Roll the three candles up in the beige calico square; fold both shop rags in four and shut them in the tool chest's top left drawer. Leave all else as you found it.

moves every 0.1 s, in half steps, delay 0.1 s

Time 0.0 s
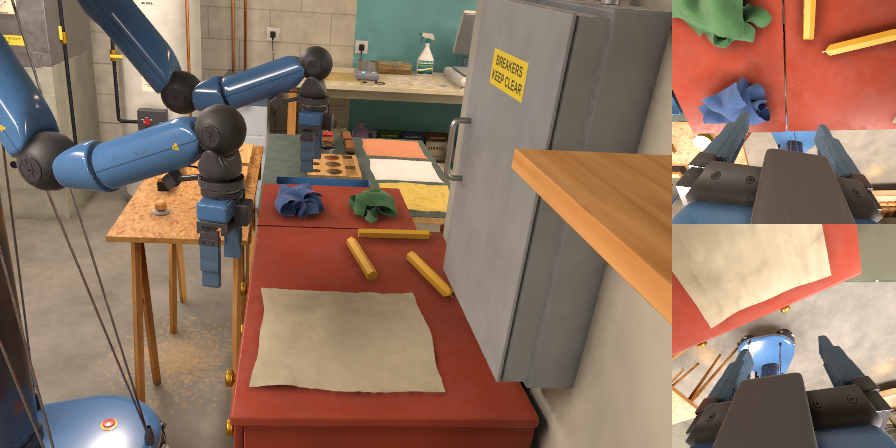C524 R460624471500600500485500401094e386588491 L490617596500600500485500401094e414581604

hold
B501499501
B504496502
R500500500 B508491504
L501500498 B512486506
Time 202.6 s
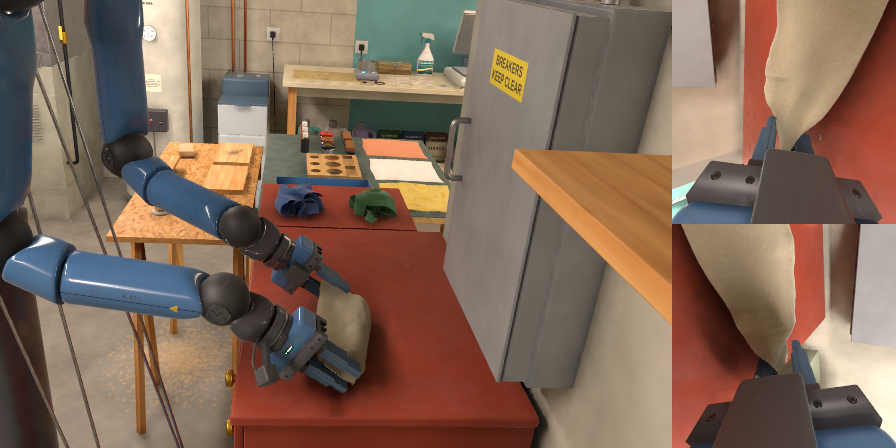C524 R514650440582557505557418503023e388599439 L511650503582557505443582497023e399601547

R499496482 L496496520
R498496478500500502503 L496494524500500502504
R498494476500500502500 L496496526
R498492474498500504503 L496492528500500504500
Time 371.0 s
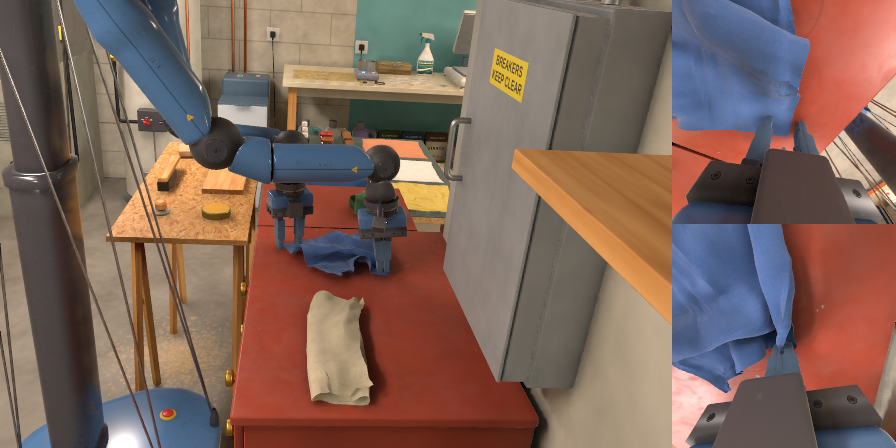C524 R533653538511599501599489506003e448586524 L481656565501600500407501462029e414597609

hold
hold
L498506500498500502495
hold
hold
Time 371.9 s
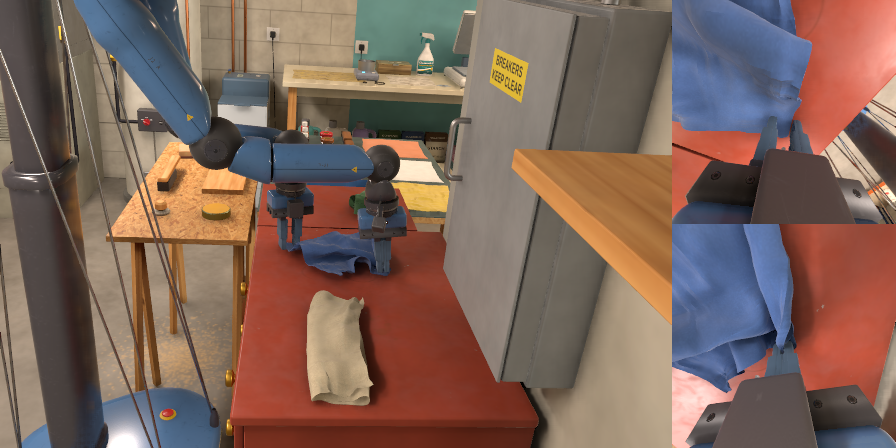C524 R533653538511599501599489506003e448586524 L481656565501600500407501462021e414597609

hold
L496506500500500502495
hold
hold
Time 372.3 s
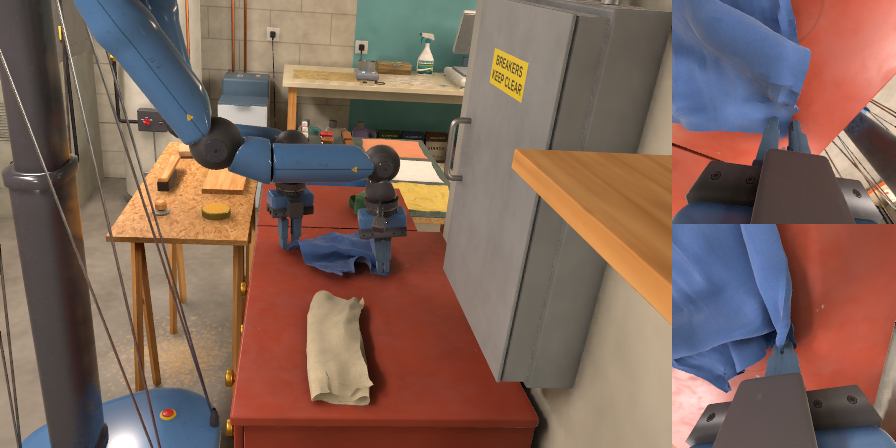C524 R533653538511599501599489506003e448586524 L481656565501600500407501462017e414597609

hold
L498508500500500502495
hold
L496506502
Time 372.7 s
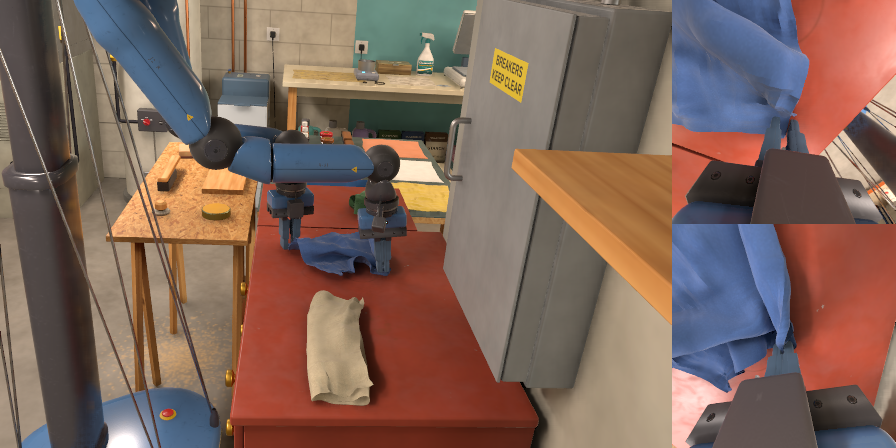C524 R533653538511599501599489506003e448586524 L481656565501600500407501462013e414597609

hold
L498506500500500500496
hold
hold
hold
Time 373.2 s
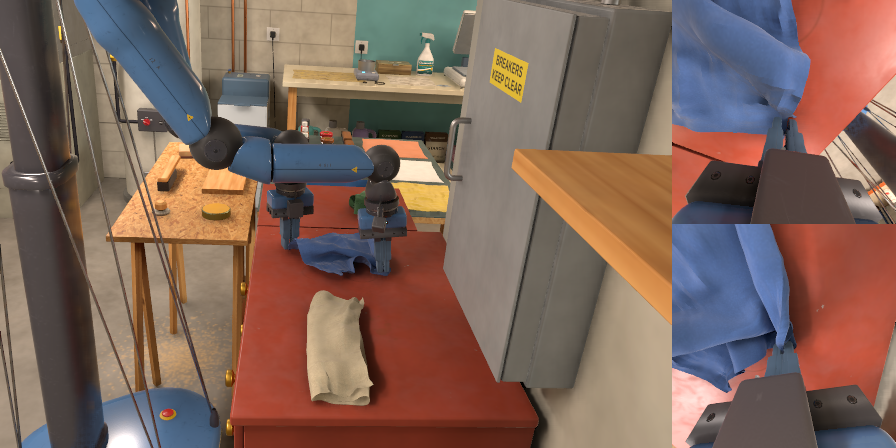C524 R533653538511599501599489506003e448586524 L481656565501600500407501462009e414597609

L498508502500500502497
hold
L496506502500500502503
hold
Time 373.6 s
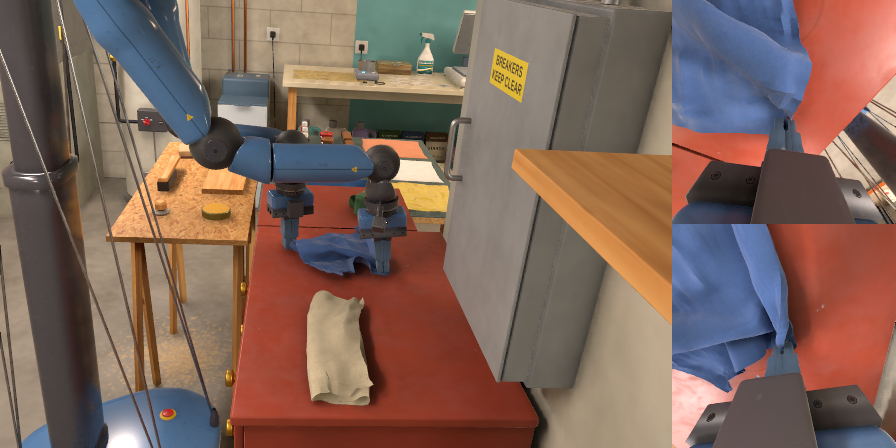C524 R533653538511599501599489506003e448586524 L481656565501600500407501462004e414597609

L498508500500500502495
hold
hold
L498506502
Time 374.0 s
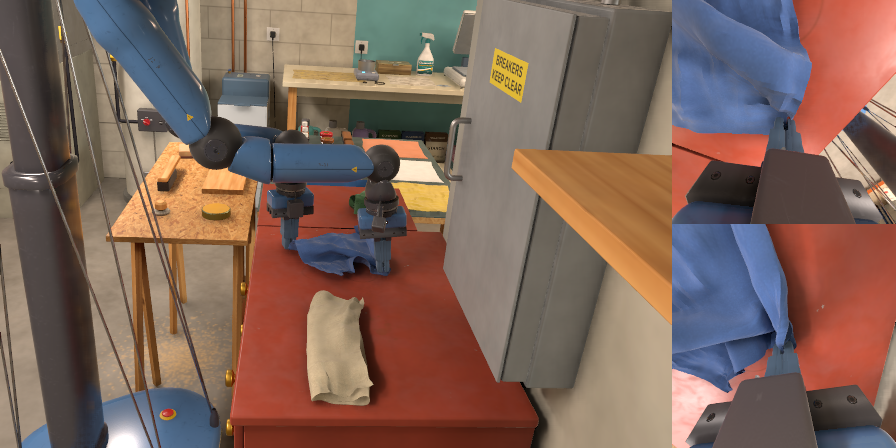C524 R533653538511599500599489506003e448586524 L481656565500600500407500462005e414597609

hold
hold
L498508502
hold
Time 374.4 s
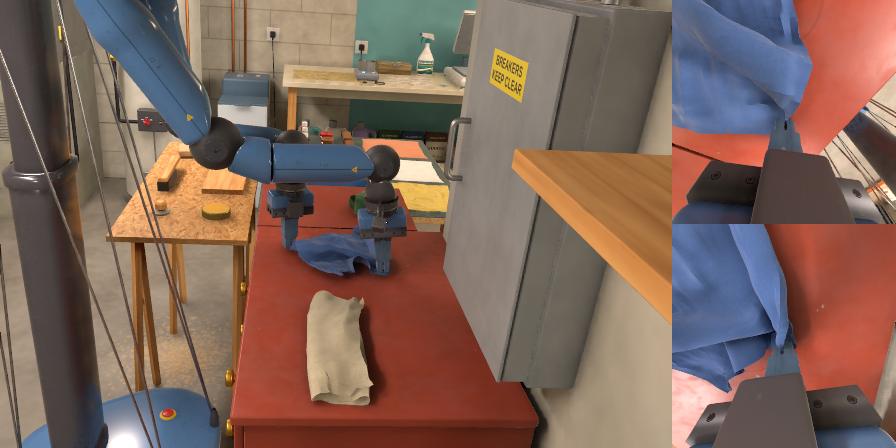C524 R533653538511599501599489506003e448586524 L481656565500600500407500462002e414597609

hold
L498506502
hold
hold
L498504504500502500500
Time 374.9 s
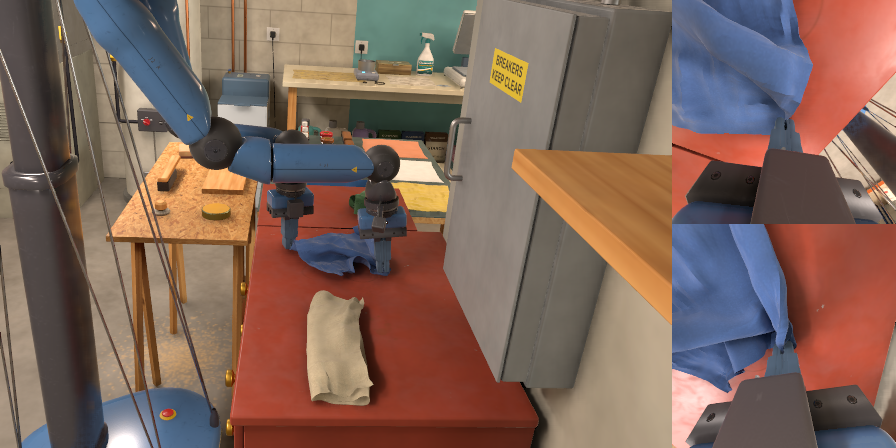C524 R533653538511599501599489506003e448586524 L481656565500600500407500462002e414597609

L497502508500506500500
L493498517500512502500
L492496525500516502500
L494496529500518500500
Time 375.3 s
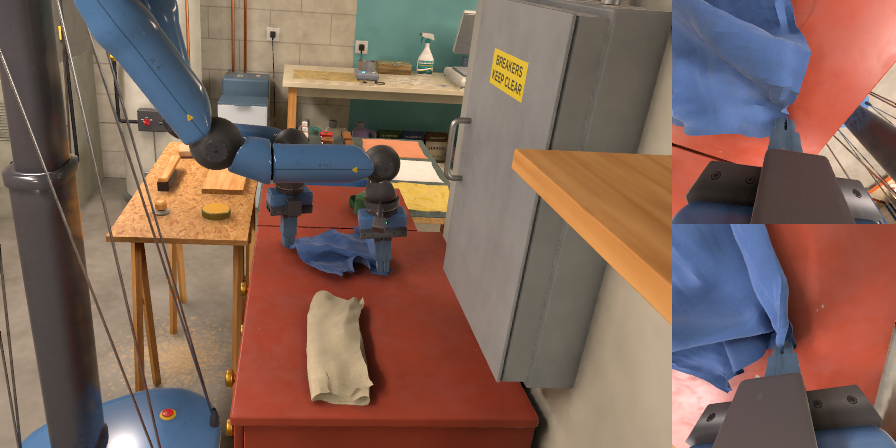C524 R533654538511599501599489506003e448586524 L480656567500600500405500468002e413598610

L494498527500518500500
L493498521502514500500
L497500512502510500500
L498500504
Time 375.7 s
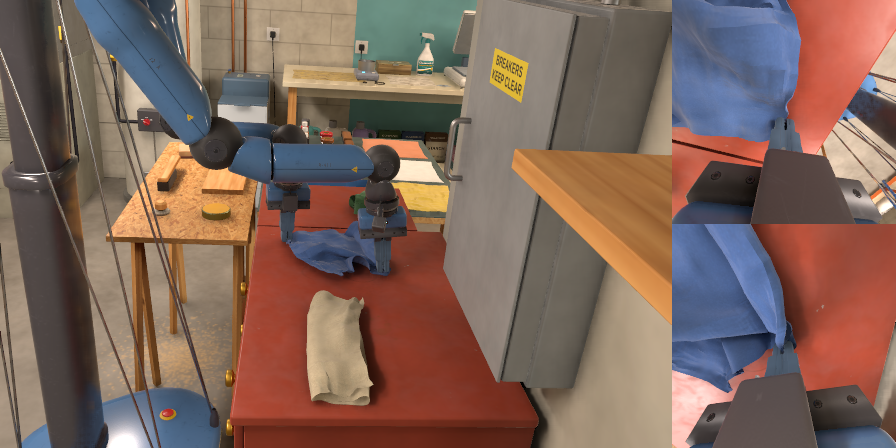C524 R533653538511599500599489506003e448586524 L479656573500600500402500480002e410599613

hold
hold
hold
L498500502
L498500504
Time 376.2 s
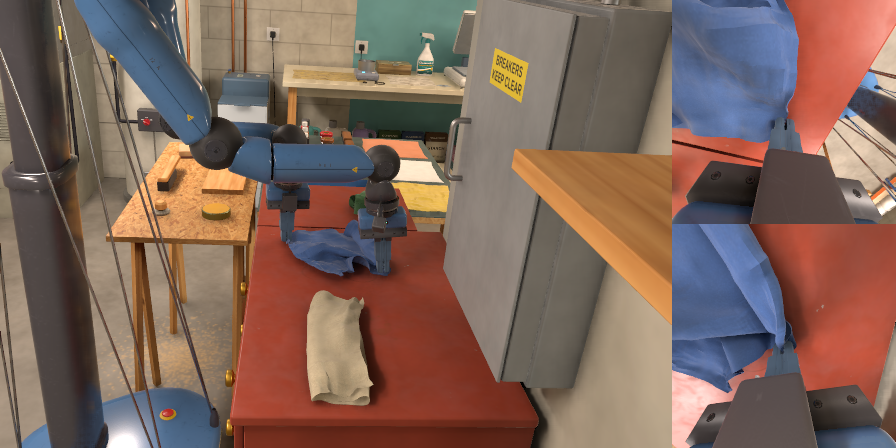C524 R533653538511599501599489506003e448586524 L479655573500600500402500481002e410599613

L498500506500502500500
L497500508
L495500510500504500500
L495500510
